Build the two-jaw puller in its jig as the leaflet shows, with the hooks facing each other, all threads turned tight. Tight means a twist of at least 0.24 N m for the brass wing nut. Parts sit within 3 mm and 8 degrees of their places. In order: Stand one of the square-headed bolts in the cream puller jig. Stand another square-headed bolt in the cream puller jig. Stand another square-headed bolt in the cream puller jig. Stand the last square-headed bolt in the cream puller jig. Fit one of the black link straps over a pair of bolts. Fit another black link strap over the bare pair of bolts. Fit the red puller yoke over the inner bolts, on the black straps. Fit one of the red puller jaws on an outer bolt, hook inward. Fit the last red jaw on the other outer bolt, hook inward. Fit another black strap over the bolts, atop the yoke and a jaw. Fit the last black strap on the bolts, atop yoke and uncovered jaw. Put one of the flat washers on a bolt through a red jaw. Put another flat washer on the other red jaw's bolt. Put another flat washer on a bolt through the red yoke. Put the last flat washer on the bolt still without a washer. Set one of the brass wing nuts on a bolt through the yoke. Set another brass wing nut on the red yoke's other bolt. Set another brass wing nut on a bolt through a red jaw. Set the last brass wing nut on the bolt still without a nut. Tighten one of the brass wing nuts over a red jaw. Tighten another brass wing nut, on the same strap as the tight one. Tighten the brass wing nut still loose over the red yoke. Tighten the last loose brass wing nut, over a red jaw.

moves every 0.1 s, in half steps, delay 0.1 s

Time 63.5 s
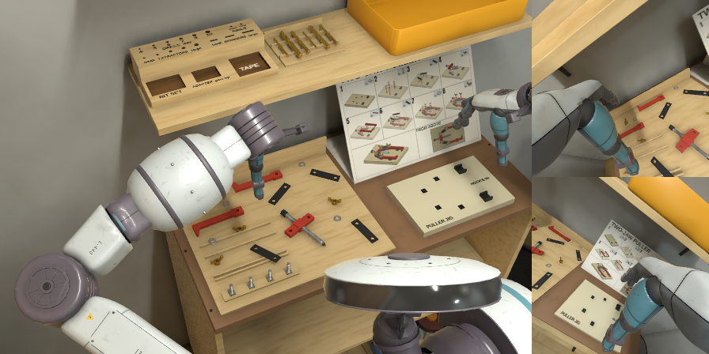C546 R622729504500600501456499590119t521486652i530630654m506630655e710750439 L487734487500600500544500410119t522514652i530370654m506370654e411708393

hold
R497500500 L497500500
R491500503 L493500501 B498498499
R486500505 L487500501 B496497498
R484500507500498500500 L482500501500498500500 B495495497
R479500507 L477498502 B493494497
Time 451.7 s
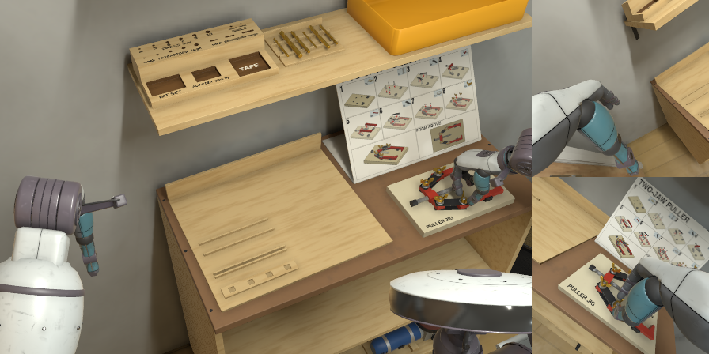C546 R623775504499600499462500592007t521538653i523577655m509554593e735734426 L414714426500600500539500408119t522514652i530370654m506370654e414724308

R499500499500590497500
R497498500501594496500
R496498501501598496500
R497500500501602496500e421452599 Le501500501
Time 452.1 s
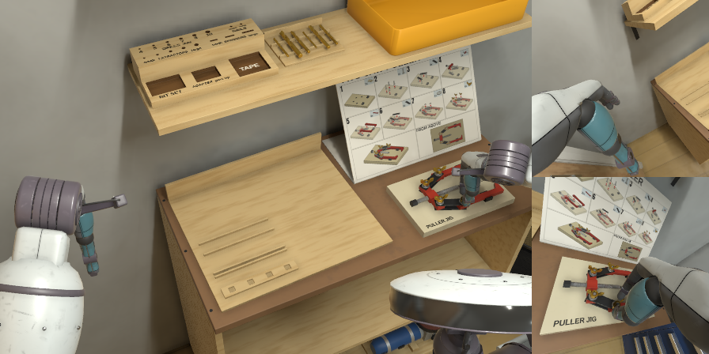C546 R623775504498600499529501596007t522538653i523577655m509554593e725733441 L414714426500600500539500408119t522514652i530370654m506370654e414724308

R497500500500606494500
R501496501502594493500
R499498501502550493500t501502500e451480547 Le501500499
R500500500499514496500i500501500
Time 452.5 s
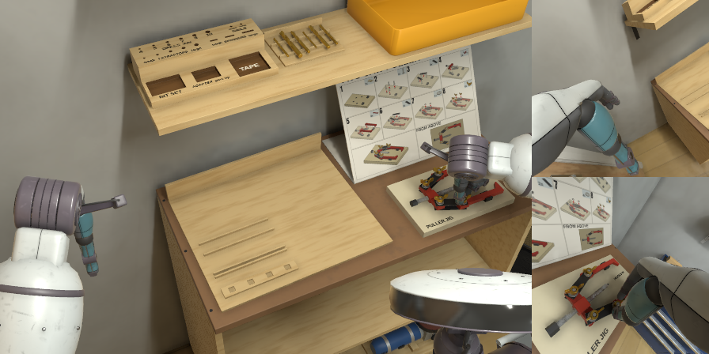C546 R623776504499600501576500565007t522539653i523577655m509554593e713726455 L413714426500600500539500408119t522514652i530370654m506370654e414724308

hold
hold
hold
R499500501
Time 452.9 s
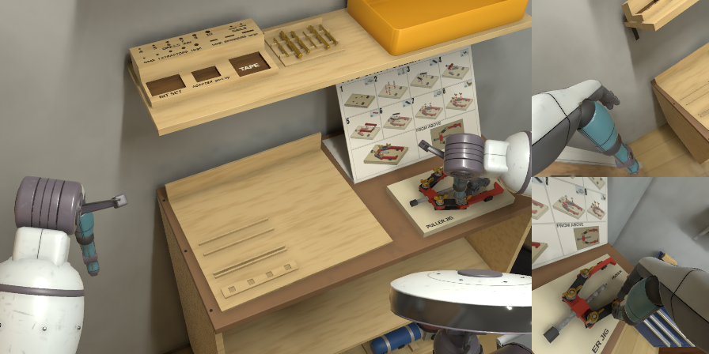C546 R623775504500600500576500564007t522539654i524578655m509554593e712726455 L414714426500600500539500408119t522514652i530370654m506370654e414724308

R499500501
hold
Rt500501499
hold
Ri500499500
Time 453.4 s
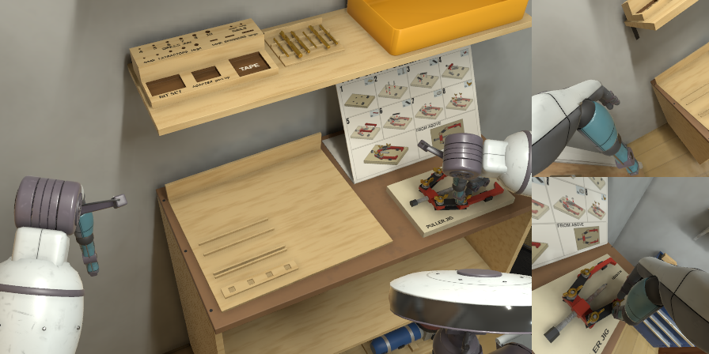C546 R623775504500600500576500564007t521539653i524578655m509554593e712726456 L414714426500600500539500408119t522514652i530370654m506370654e414724308

R500500500500498500500
R500496500500484500500
R501490501500468500500t501501500
R501482501500462500500
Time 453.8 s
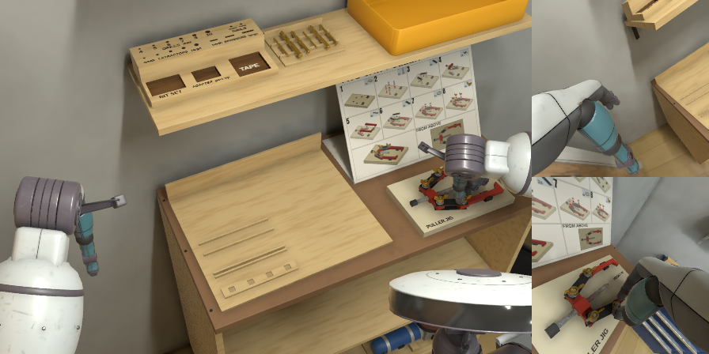C546 R623774504501600500566500576006t522540653i524577655m509554593e714726453 L414714426500600500539500408119t522514652i530370654m506370654e414724308

R500478500501456501500
R501486499500434503500t500499501
R501494499499410501500
R504500499500402503500
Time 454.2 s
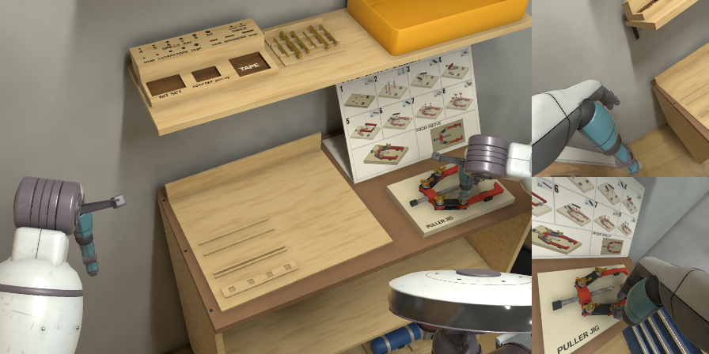C546 R623771504502600499517500599006t522539654i524577655m509554593e724729442 L414714426500600500539500408119t522514652i530370654m506370654e414724308

R503500500501404504500
R503500500500408506500
R501500501499414504500
R501500501499418504500
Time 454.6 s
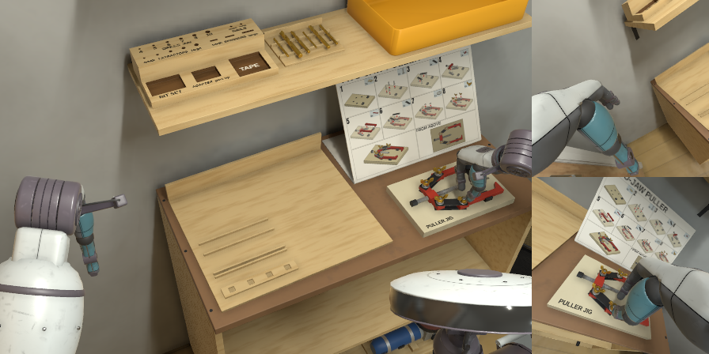C546 R623771504502600500459501591006t522539654i524577655m509554593e734734427 L414714426500600500539500408119t522514652i530370654m506370654e414724308

R500500500499420504500
R501500501499422504500
R501502501499422504500
R500502503499420504500
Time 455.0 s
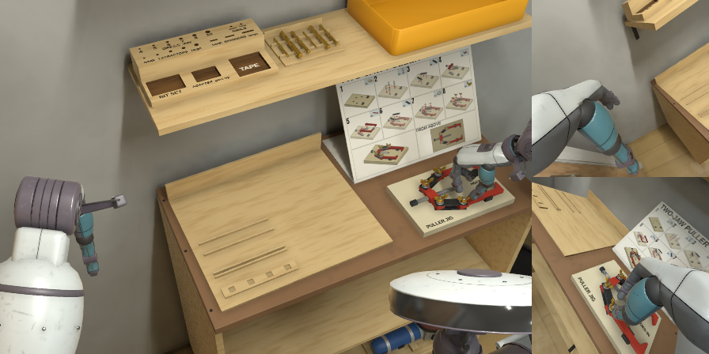C546 R623771504501600501415501553006t522539654i524577655m509554593e735734425 L414714426500600500539500408119t522514652i530370654m506370654e414724308

R499500501497420503500
R500502500496416501500e472484549 Le501500501
R500502500497410500500
R499500501497406500500e451480573 Le501500501
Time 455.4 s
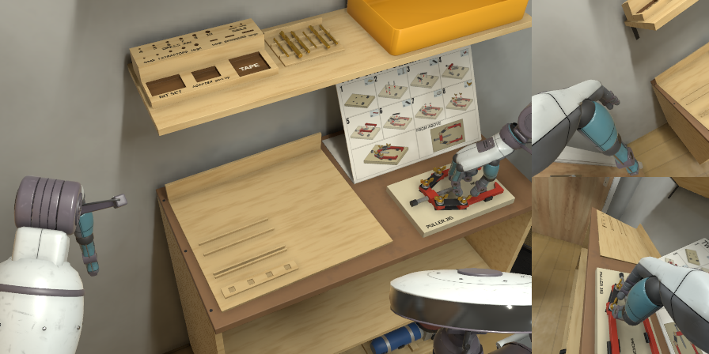C546 R624771504500600502401500484006t522539654i524577655m509554593e730732434 L414714426500600500539500408119t522514652i530370654m506370654e414724308

R497504500496398499500
R497498500496392499500e429480591
R497500500496390499500
R497502500497402497500e428486575
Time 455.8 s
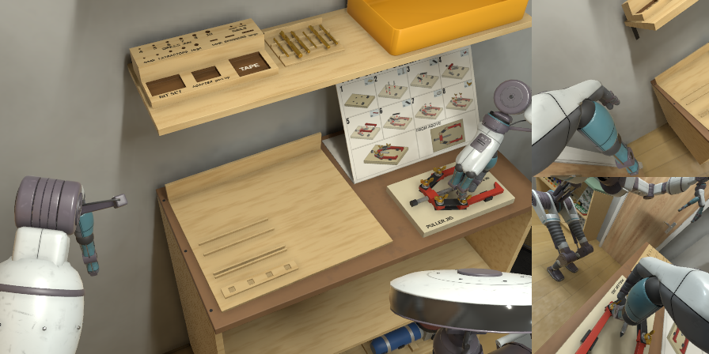C546 R623771505498600501441500419006t522539654i524577655m509554593e717729451 L414714426500600500539500408119t522514652i530370654m506370654e414724308

R497516500497440497500
R499524499
R503522497
R501512499500510497500
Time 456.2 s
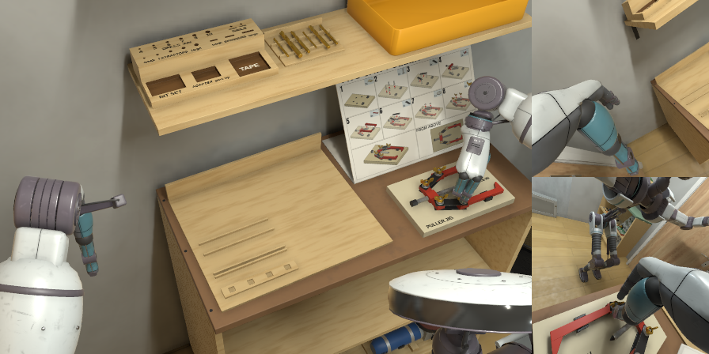C546 R623775504499600500456500410006t522539654i524577655m509554593e711729456 L414714426500600500539500408119t522514652i530370654m506370654e414724308

R500504500500548497500
R500500500500586500500e558506442
R503500500501602501500
R504498499501606501500
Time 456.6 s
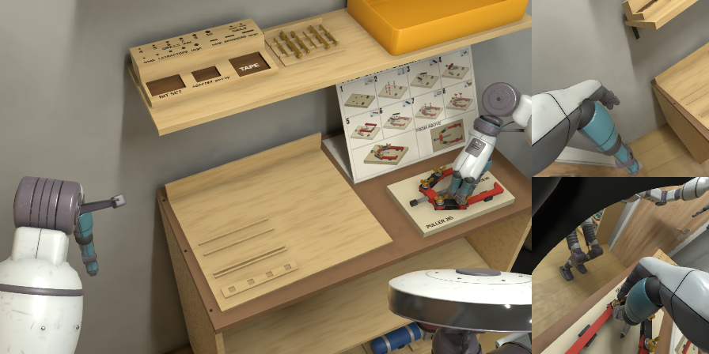C546 R623776505501600500417501444007t521539654i524577655m509554593e721730447 L414714426500600500539500408119t522514652i530370654m506370654e414724308

R501498499501604501500
R500498500503598503500t500500499
R500498500503592503500i500500499
R501498499503586503500
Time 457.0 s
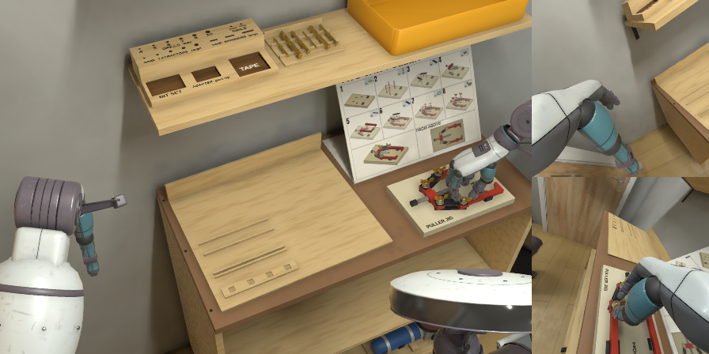C546 R623776504502600499402502522007t521538653i524577655m509554593e732733431 L414714426500600500539500408119t522514652i530370654m506370654e414724308

R501500499503582503500t501501500
R500498500503580503500
R499498499504578501500
R499500499503578500500t501502500
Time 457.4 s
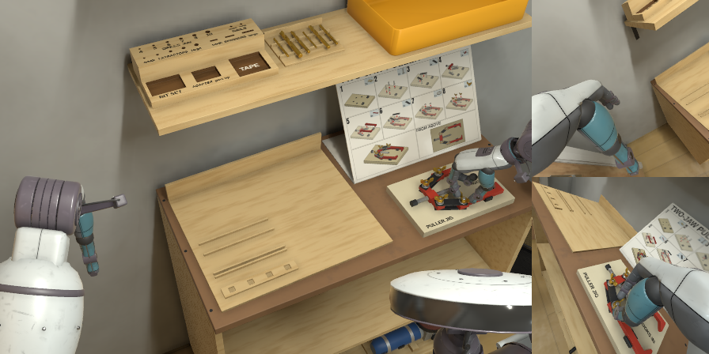C546 R623776504500600499426501567008t521538653i524578654m509554593e736734424 L414714426500600500539500408119t522514652i530370654m506370654e414724308

R499498499503580500500
R499498499501580499500
R499500499501584499500i500499501
R497500500503590497500t502502500
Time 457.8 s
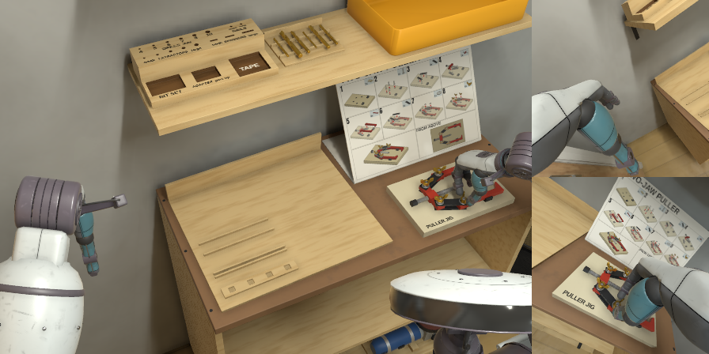C546 R623776504499600499485501599007t521539653i524578655m509554593e734734428 L414714426500600500539500408119t522514652i530370654m506370654e414724308

R497500500501594496500
R499498501500598497500i500498500e435464594 Le501500501
R499500501500602497500t502502499
R499498501500614494500i500500499e408458606 Le501500499
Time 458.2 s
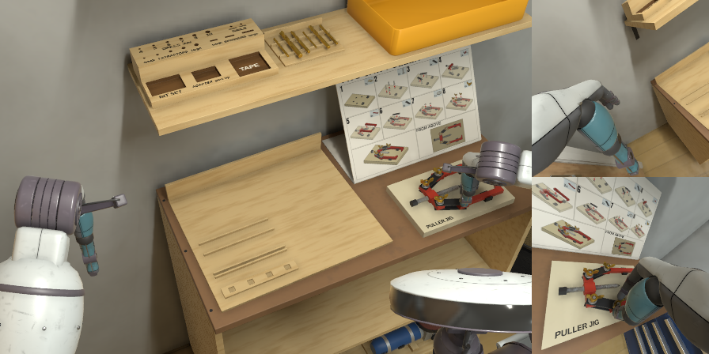C546 R623776504497600500555502583006t521539653i524577656m509554593e722729445 L414714426500600500539500408119t522514652i530370654m506370654e414724308

R497500500500588492500
R499496501502542493500
R500498500
Rt502501500
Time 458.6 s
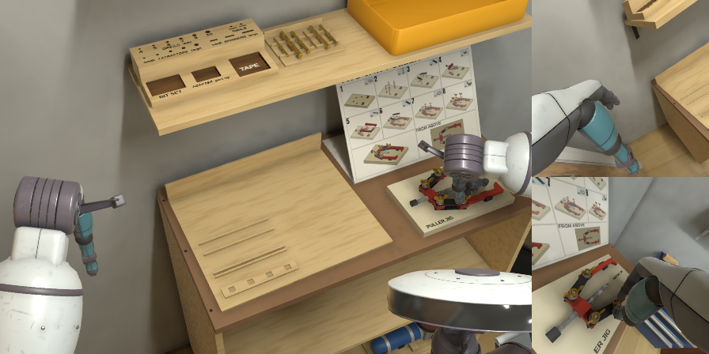C546 R623776504499600501577500564006t522539653i524577655m509554593e712726455 L414714426500600500539500408119t522514652i530370654m506370654e414724308

R500500500499500499500
R499500501499498499500t501501500
R499496501499486499500
R500490500500472500500
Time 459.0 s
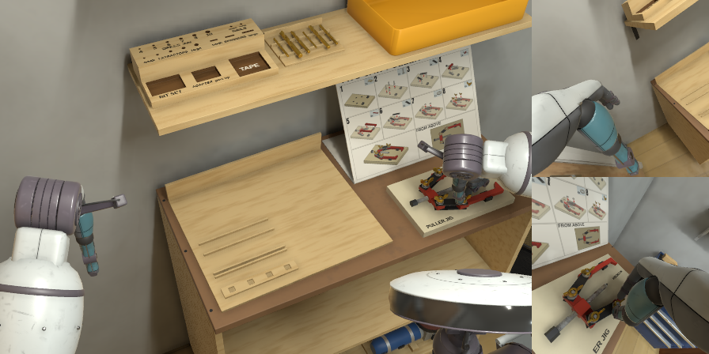C546 R623775504500600500574500568006t522539653i524577655m509554593e713726455 L414714426500600500539500408119t522514652i530370654m506370654e414724308

R503482500500464500500
R503478500499460501500
R500484500499440501500t500499500
R500494500500414503500t499499500
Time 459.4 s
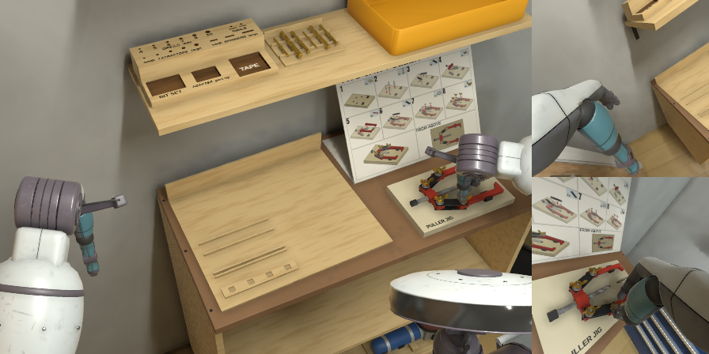C546 R623772504501600499547500588005t522540653i524577655m509554593e720728447 L414714426500600500539500408119t522514652i530370654m506370654e414724308

R501500499500402503500
R504498499501402504500
R503498500501406504500
R501498501500412506500
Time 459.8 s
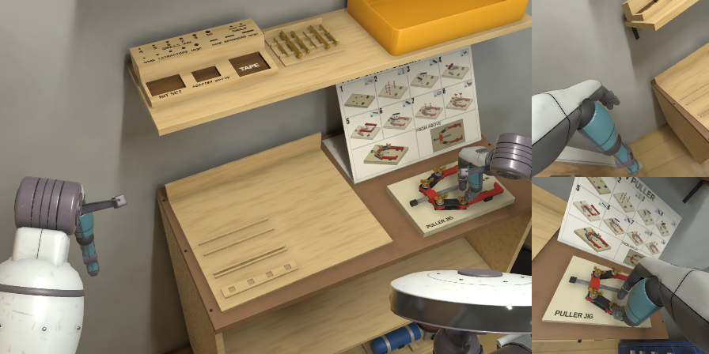C546 R623771504502600500477501597006t522539653i524577655m509554593e732733430 L414714426500600500539500408119t522514652i530370654m506370654e414724308

R501502501499418504500
R501500501500420506500
R501500501499422504500
R501500501499422504500
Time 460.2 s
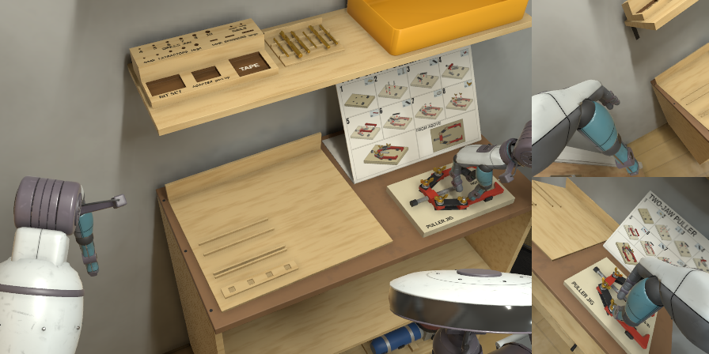C546 R623771504502600501421501561006t522539653i524577655m509554593e736734424 L414714426500600500539500408119t522514652i530370654m506370654e414724308

R499500501499420504500
R499502501497420503500
R500502500496418501500
R500500500496412501500
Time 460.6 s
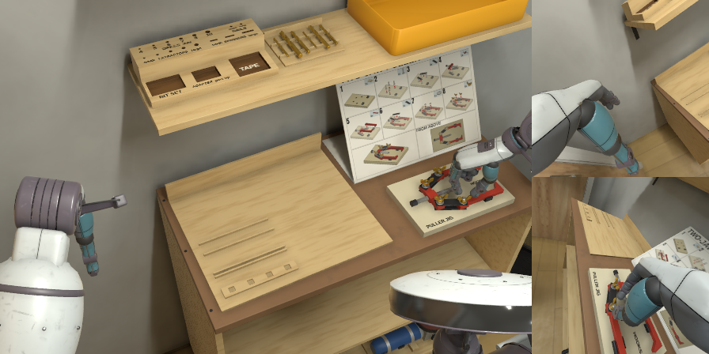C546 R624772504500600501400500505006t522539653i524577655m509554593e732734430 L414714426500600500539500408119t522514652i530370654m506370654e414724308

R499500501497406500500
R497500500497400500500e442468581 Le501500501
R497500500496394499500
R499496501499384499500e422468592
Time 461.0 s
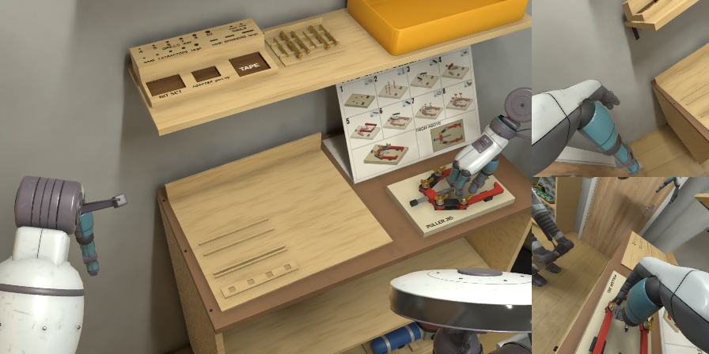C546 R624771504499600501417500445006t522539653i524577655m509554593e722730445 L414714426500600500539500408119t522514652i530370654m506370654e414724308

R497504500497392497500
R497512500497430497500
R499522499
R501522499
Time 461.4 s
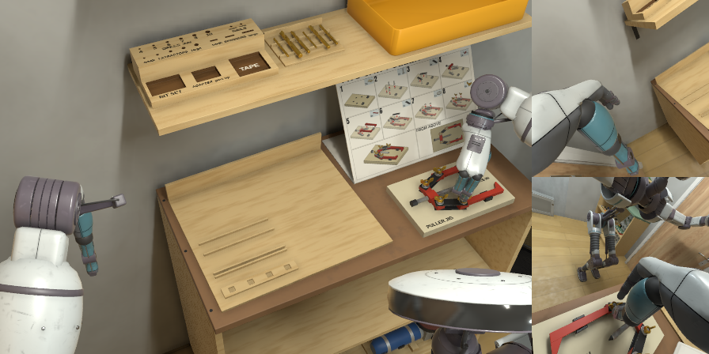C546 R623774504499600500456500410006t522539653i524577655m509554593e712729456 L413714426500600500539500408119t522514652i530370654m506370654e414725309

R501514499500504497500
R500506500500540497500e524500476
R500500500499580499500
R503498500500602500500
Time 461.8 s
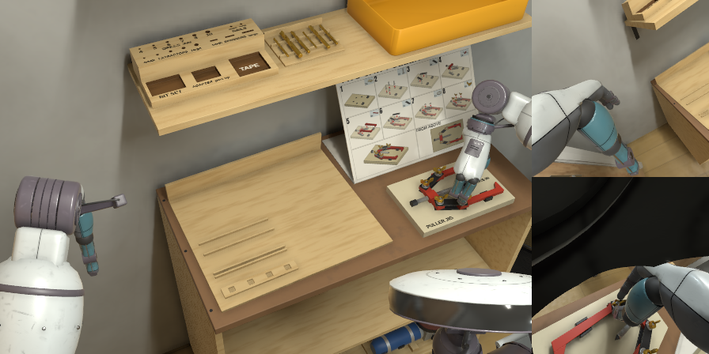C546 R623776505501600500432501426006t522539653i524577655m509554593e716730451 L413714426500600500539500408119t522514652i530370654m506370654e414724308

R504498499501606501500
R503498497503604503500
R501498499503600503500
R500498500503592503500
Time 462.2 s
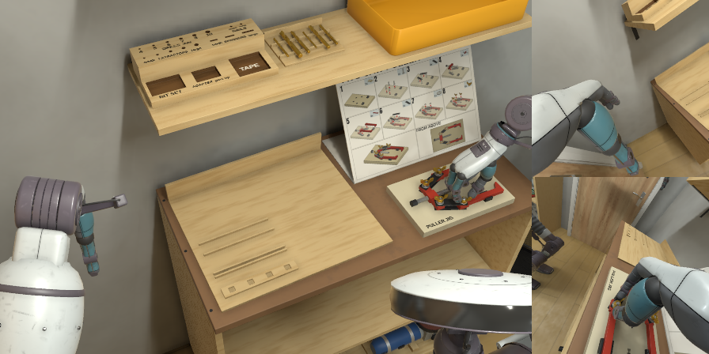C546 R623776504502600499400502494007t521539653i524578655m509554593e730733435 L414714426500600500539500408119t522514652i530370654m506370654e414724308

R500498500503586503500
R500498500503584503500
R501500499501582501500t501501501i500499501
R499500499503580500500
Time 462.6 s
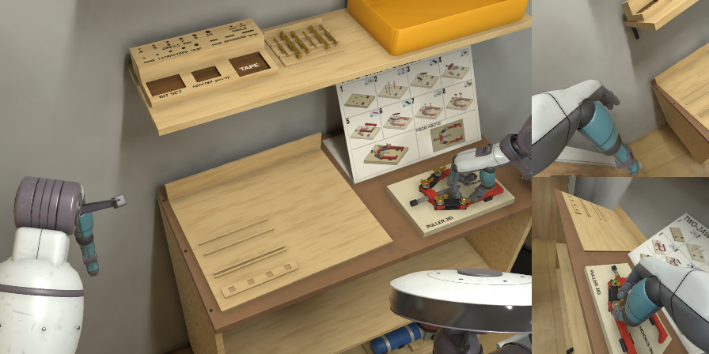C546 R623776504501600499416501554007t521538653i524577655m509554593e735734425 L414714426500600500539500408119t522514652i530370654m506370654e414724308

R499498499503578500500
R499500499503578500500
R500500500503580500500
R499500499501584499500t502502499i500499499
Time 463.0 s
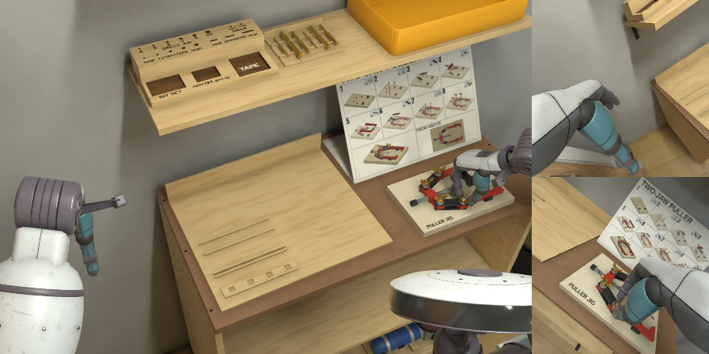C546 R623776504499600499466501594007t521538654i524577656m509554593e735734425 L414714426500600500539500408119t522514652i530370654m506370654e414724308

R497500500503588497500
R497500500501592496500
R499498501501598496500i499500499
R497498500501602496500
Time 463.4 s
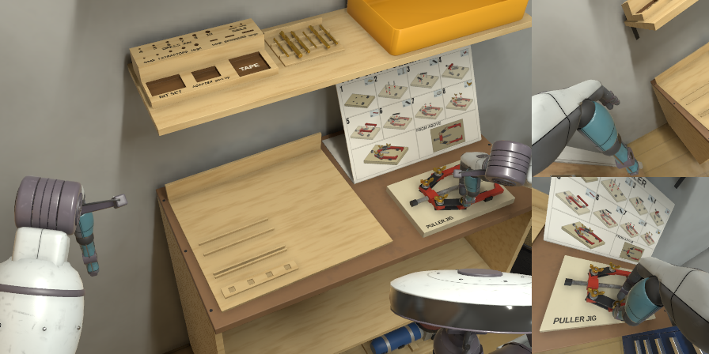C546 R624776504498600499526501597007t521539653i524577655m509554593e726734440 L414714426500600500539500408119t522514652i530370654m506370654e414724308

R496498501501604496500e415446599 Le501500501
R496498501500590494500t502502499
R501496501500564494500
hold
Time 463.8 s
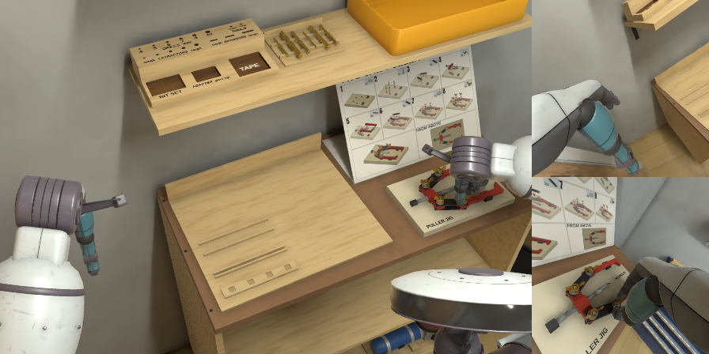C546 R623776504499600501576501565007t520538653i524577654m509554593e713727455 L413714426500600500539500408119t522514652i530370654m506370654e414724308

Rt503502500i500500501
hold
R499498501499494499500
R499494501500480500500t503504500
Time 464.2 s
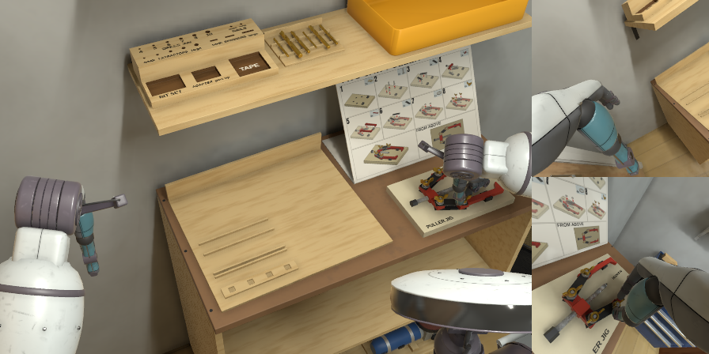C546 R623776504500600500575500566007t521538653i524577655m509554593e712727455 L414714426500600500539500408119t522514652i530370654m506370654e414724308

R501486501500466500500
R501478501500462500500
R500478500500452500500t502503499
R500490500500426503500t499500500
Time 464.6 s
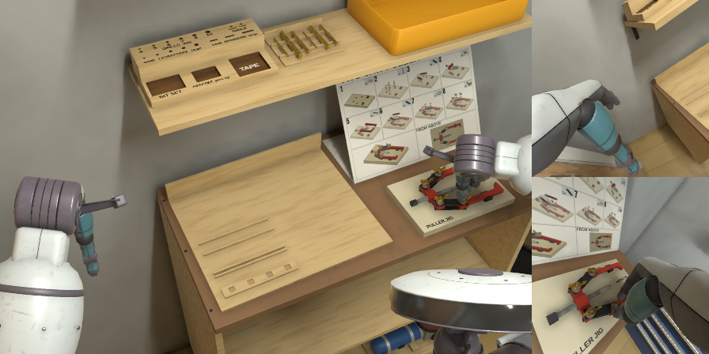C546 R623772504501600500553500585004t524541653i524577655m509554593e718727449 L414714426500600500539500408119t522514652i530370654m506370654e414724308

R501498499500406503500t498498500
R504500499500402503500
R504498499500404506500
R501500501500410506500
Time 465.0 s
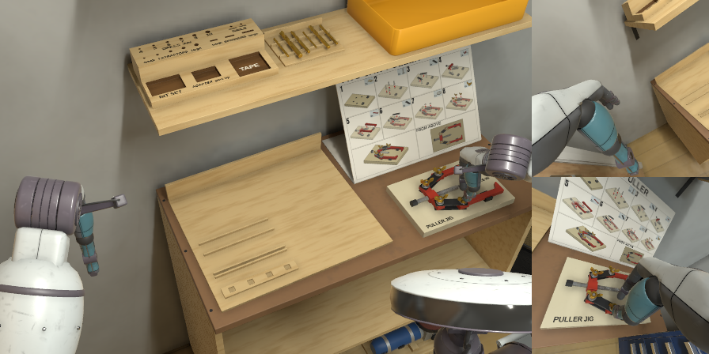C546 R623772504502600499485501599006t522540653i524577655m509554593e732732432 L414714426500600500539500408119t522514652i530370654m506370654e414724308

R501500501500416506500
R500500500499418504500
R500500500499420504500
R501502501499422504500
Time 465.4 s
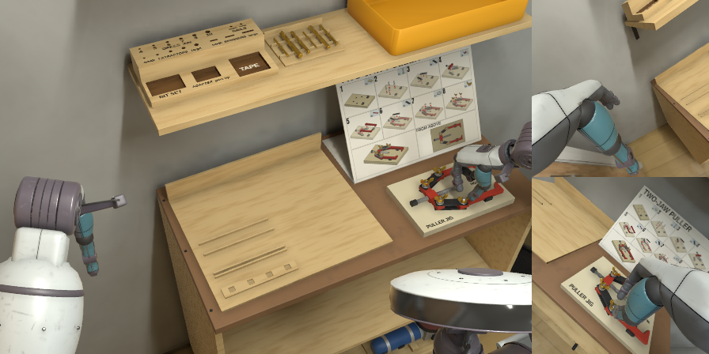C546 R623772504502600500426501567006t522539653i524577655m509554593e736733424 L414714426500600500539500408119t522514652i530370654m506370654e414724308

R501500501499422504500
R500500500497420503500
R499500501497420503500
R499502501496416501500
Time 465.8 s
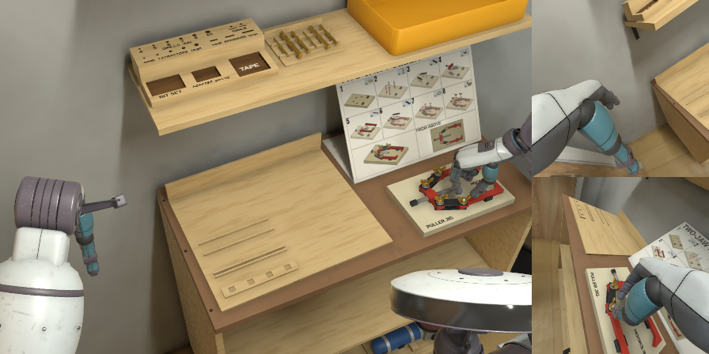C546 R623771504500600501402500521006t522539653i524577655m509554593e733733429 L414714426500600500539500408119t522514652i530370654m506370654e414724308

R500502500497410500500
R497500500497402500500
R497500500496396499500
R497500500496392499500
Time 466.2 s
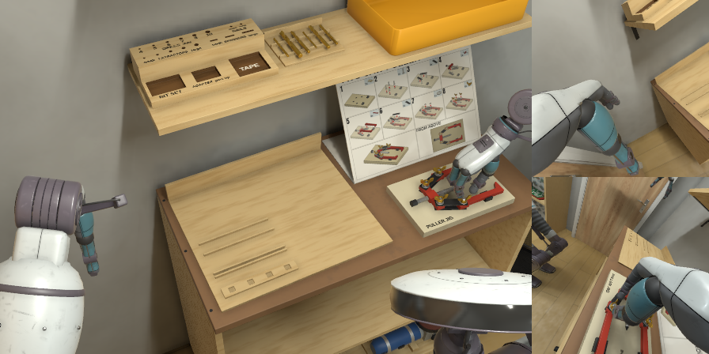C546 R623771504499600502418500443006t522539653i524577655m509554593e723734444 L414714426500600500539500408119t522514652i530370654m506370654e414724308

R497502500497390497500
R497506500497410497500
R499518499496452496500
R500524497e490462510
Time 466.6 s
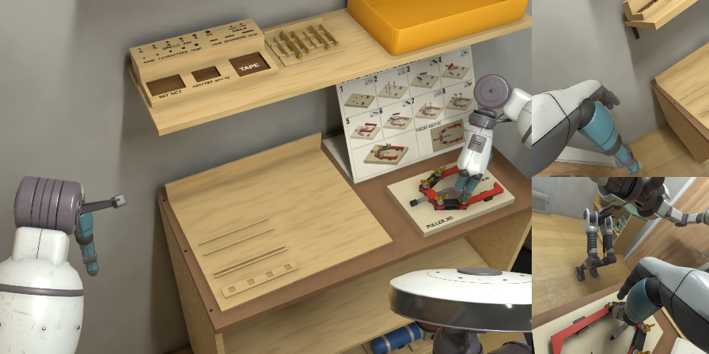C546 R623774505499600500457500410006t522539653i524577655m509554593e711736457 L413714426500600500539500408119t522514652i530370654m506370654e414724308

R501518499e500442497 Le503496497
R501506499501522499500e517456483
R501500499501564499500
R501502499500598500500
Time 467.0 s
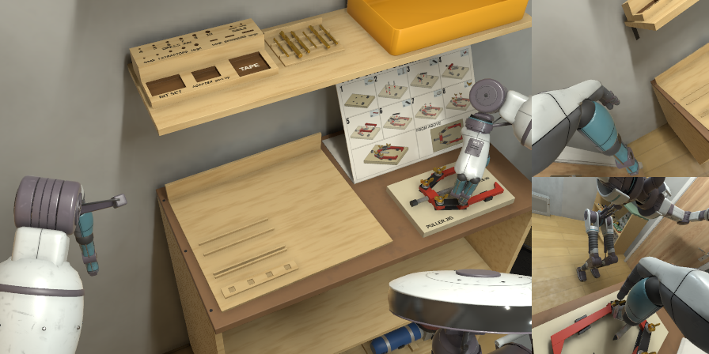C546 R623776504501600500431501427006t522539653i524577655m509554593e715729453 L413714426500600500539500408119t522514652i530370654m506370654e414725309

R503500500501610501500e573514415
R504500499501608501500
R501498499503604503500
R500500500503598503500i500499499
